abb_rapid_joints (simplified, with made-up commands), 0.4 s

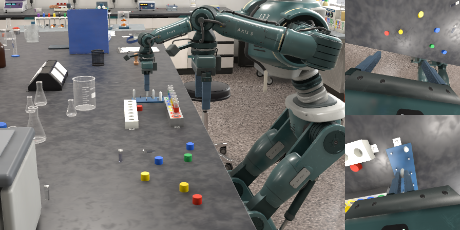R joints 85 64 -102 78 -89 74 -165, 486 -446 61, 0 0 -100, -1 -100 0, 10. L joints 109 83 -94 101 96 -104 18, 387 458 253, 0 -1 -100, -1 -100 1, 110. Torso joints 300. Base. Camera 600 1770 613, -10 -95 -29, -99 10 0
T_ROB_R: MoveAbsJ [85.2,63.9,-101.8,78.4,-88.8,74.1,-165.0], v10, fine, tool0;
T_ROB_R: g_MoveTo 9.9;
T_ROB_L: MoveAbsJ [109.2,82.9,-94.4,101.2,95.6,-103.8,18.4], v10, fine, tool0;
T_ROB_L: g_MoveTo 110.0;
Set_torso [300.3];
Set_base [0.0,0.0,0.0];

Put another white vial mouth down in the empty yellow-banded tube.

T_ROB_R: MoveAbsJ [90.3,66.2,-101.3,94.4,-90.7,79.3,-151.3], v200, fine, tool0;
T_ROB_R: g_MoveTo 7.0;
T_ROB_L: MoveAbsJ [108.9,83.1,-94.6,101.4,95.4,-103.2,18.4], v10, fine, tool0;
Set_torso [304.1];
Set_base [-0.1,0.2,0.0];
